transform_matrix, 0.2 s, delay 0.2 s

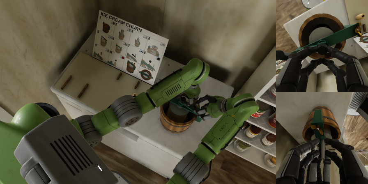R 615 -78 270, -8 54 -84, -99 -14 0, 12, tips 18 -14 147, 18 14 147, -18 13 146, -18 -14 147. L 624 0 254, 1 0 -100, 22 98 0, 18, tips 20 18 145, 18 -16 145, -18 -4 146, -18 5 146. Base. Camera 97 -167 1370, 32 29 -90, 66 -75 0
right matrix: 0.120 -0.990 -0.078 0.615 -0.828 -0.143 0.542 -0.078 -0.547 -0.001 -0.837 0.270; gripper: 0.012; thumb: 0.018 -0.014 0.147; index: 0.018 0.014 0.147; middle: -0.018 0.013 0.146; ring: -0.018 -0.014 0.147
left matrix: -0.975 0.221 0.007 0.624 0.221 0.975 0.000 0.000 -0.007 0.002 -1.000 0.254; gripper: 0.018; thumb: 0.020 0.018 0.145; index: 0.018 -0.016 0.145; middle: -0.018 -0.004 0.146; ring: -0.018 0.005 0.146
base: 0.000 0.000 0.000

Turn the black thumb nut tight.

right matrix: 0.118 -0.990 -0.075 0.623 -0.829 -0.140 0.541 -0.077 -0.546 -0.002 -0.838 0.270; middle: -0.018 0.002 0.142; ring: -0.018 -0.015 0.147
left matrix: -0.999 -0.035 0.003 0.625 -0.035 0.999 0.004 0.005 -0.003 0.004 -1.000 0.255; gripper: 0.020; thumb: 0.020 0.019 0.145; index: 0.018 -0.018 0.146; middle: -0.018 -0.005 0.146; ring: -0.018 0.007 0.146
